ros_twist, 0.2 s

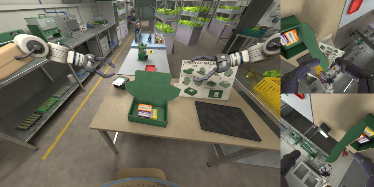R 579 -310 323, 37 77 -52, -82 0 -58, 107, tips 0 -62 146, 0 61 146. L 579 158 322, 37 -76 -53, 82 -1 58, 30, tips 0 24 146, 0 -23 147. Base. Head 0 44. Camera 104 -1 597, 72 0 -70, 0 -100 0

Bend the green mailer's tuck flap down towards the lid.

right_twist: {linear: {x: -0.002, y: 0.002, z: 0.001}, angular: {x: 0.00, y: 0.00, z: 0.00}}
right_gripper: {position: 0.107}
right_thumb: {thumb_x: 0.000, thumb_y: 0.000, thumb_z: 0.000}
right_index: {index_x: 0.000, index_y: 0.000, index_z: 0.000}
left_twist: {linear: {x: -0.002, y: 0.002, z: 0.000}, angular: {x: 0.00, y: 0.00, z: 0.00}}
left_gripper: {position: 0.031}
left_thumb: {thumb_x: 0.000, thumb_y: 0.000, thumb_z: 0.000}
left_index: {index_x: 0.000, index_y: 0.000, index_z: 0.000}
cmd_vel: {linear: {x: -0.046, y: 0.094}, angular: {z: -0.48}}
head: {pan: 0.00, tilt: 0.00}
